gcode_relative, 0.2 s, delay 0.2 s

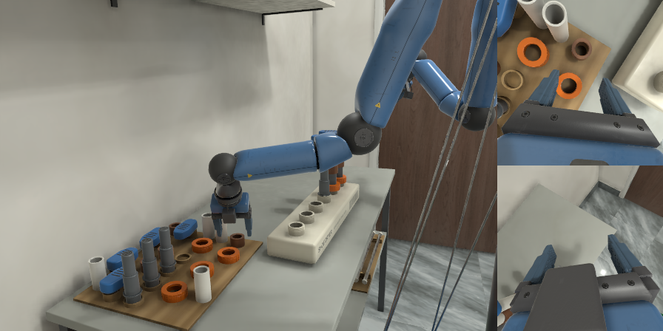R 489 -398 348, 65 -29 -71, -40 -92 0, 94. L 454 446 88, 28 -32 -90, -74 -67 1, 71. Base. Camera -314 1080 542, 71 -65 -27, -68 -73 -5

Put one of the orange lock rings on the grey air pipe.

T2 G91 G1 X-0.1 Y4.8 Z-2.3 A-0.3 B-0.1 C0.6 S70.6
